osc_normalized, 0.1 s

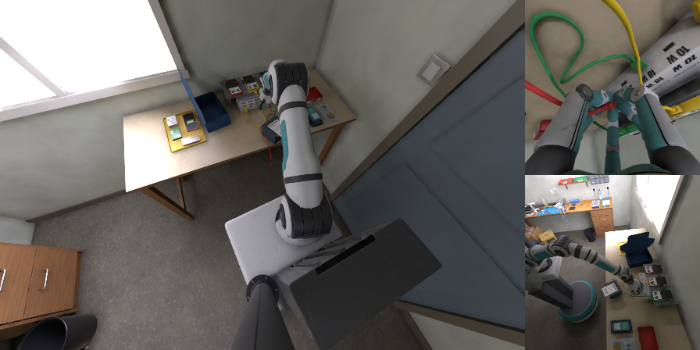R 806 -278 915, 46 -25 -85, 81 -29 52, 10, tips 0 -13 143, 13 -4 143, 9 11 144, -6 10 142, -16 -5 144. Base. Camera 1 157 1666, 41 -21 -89, -44 -90 0

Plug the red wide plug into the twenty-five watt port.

[-0.002, -0.001, -0.002, 0.000, 0.000, 0.000, 1.00, 0.000, 0.000, 0.000, 0.007, 0.000, 0.001, 0.007, 0.007, 0.001, -0.006, 0.005, 0.008, 0.000, 0.000, 0.000, 0.000, 0.000, 0.000]
